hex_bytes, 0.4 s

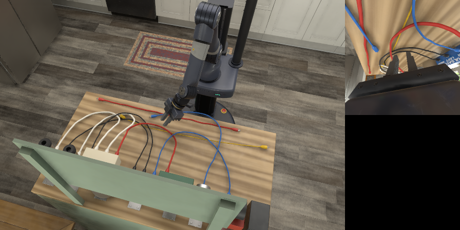R -53 1195 734, -51 83 -21, 38 0 -92, 24. Base. Camera 1288, -1 84 54, 100 1 0

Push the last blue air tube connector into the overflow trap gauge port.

7D53F79909857F7A4AC91800800800
